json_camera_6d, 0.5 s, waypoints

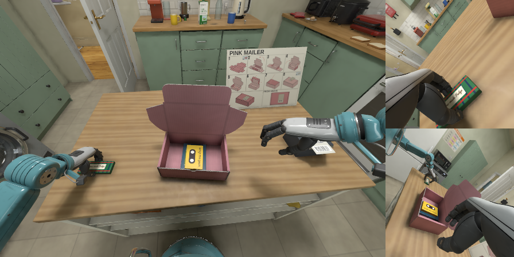R 233 51 403, -22 55 81, -85 -52 12, 38, tips 15 20 124, 21 73 126, 4 73 125. L -381 150 554, -9 65 76, 0 76 -65, 44, tips 15 -18 124, 20 -76 125, 3 -77 125. Base. Head 0 49. Camera 1331, 0 -66 -75
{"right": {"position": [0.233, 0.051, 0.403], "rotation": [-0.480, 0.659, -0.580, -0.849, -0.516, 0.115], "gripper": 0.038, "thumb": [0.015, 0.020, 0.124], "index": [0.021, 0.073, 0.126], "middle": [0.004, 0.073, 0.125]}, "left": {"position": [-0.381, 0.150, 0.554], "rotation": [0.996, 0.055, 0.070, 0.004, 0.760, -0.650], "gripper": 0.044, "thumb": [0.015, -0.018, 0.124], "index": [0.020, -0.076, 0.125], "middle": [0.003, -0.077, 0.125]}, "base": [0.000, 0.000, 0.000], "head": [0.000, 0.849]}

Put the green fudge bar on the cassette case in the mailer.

{"right": {"position": [0.233, 0.051, 0.403], "rotation": [-0.480, 0.659, -0.580, -0.849, -0.516, 0.115], "gripper": 0.038, "thumb": [0.015, 0.020, 0.124], "index": [0.021, 0.073, 0.126], "middle": [0.004, 0.074, 0.125]}, "left": {"position": [-0.370, 0.131, 0.525], "rotation": [0.996, 0.080, 0.048, -0.030, 0.759, -0.651], "gripper": 0.029, "thumb": [0.018, -0.052, 0.114], "index": [0.020, -0.051, 0.119], "middle": [0.004, -0.064, 0.122]}, "base": [0.000, 0.000, 0.000], "head": [0.000, 0.849]}
